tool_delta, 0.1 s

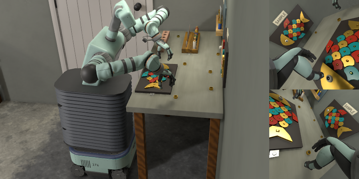R 113 815 1443, 0 100 0, 89 0 46, 44, tips 12 11 105, 18 68 105, 3 68 105. L 132 810 1780, 0 100 -1, -87 0 50, 45, tips 12 -11 104, 18 -68 105, 3 -68 105. Base. Camera 897, -3 50 87, 100 6 0

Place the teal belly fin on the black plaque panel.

R500500500500500500501t500500500i500500500m500500500 L447490500500499518501t500500500i500500500m500500500 B500500500
